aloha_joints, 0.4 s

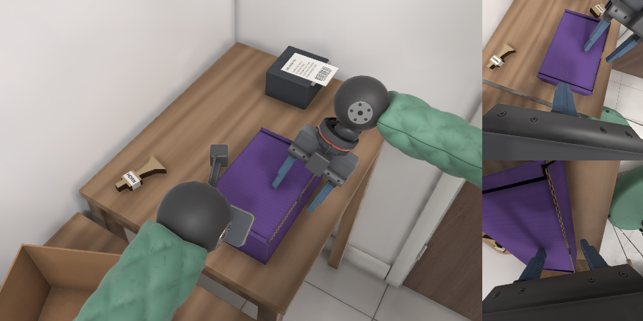R joints -1 30 -17 117 49 -84 99, 573 -192 77, 13 46 -88, -92 -27 -28, 67. L joints 34 35 -68 119 34 -62 6, 594 -41 134, 33 -49 -81, -90 -41 -12, 0. Torso joints 899. Base. Camera 264 224 764, 48 -44 -76, -66 -75 1
[0.585, 0.615, -1.187, 2.076, 0.586, -1.079, 0.103, 0.00, -0.023, 0.516, -0.295, 2.039, 0.858, -1.459, 1.729, 0.61, 0.899, 0.000, 0.000, 0.000]

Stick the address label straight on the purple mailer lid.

[0.585, 0.616, -1.187, 2.077, 0.585, -1.079, 0.104, 0.00, -0.040, 0.553, -0.201, 2.068, 0.882, -1.443, 1.756, 0.61, 0.899, 0.000, 0.000, -0.001]
